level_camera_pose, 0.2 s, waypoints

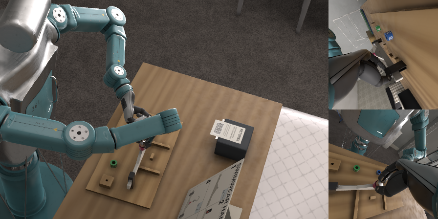R 19 1471 1164, 0 100 -1, -63 1 78, 19, tips 15 28 124, 24 61 125, 6 62 125. L 46 1509 1275, 89 37 -27, 29 -1 96, 10, tips 19 -29 124, 18 -64 125, 6 -45 63. Base. Camera 1584, 5 74 67, 100 -6 0
R505868541500600499437501578019t500500500i500500500m500500500 L511877569589537473529499596010t500500500i500500500m500500500 B500500500

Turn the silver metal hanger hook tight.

R505868541500600500437500578011t500503500i500495500m500495500 L511878569589537473529498596000t505471488i502527488 B499500500
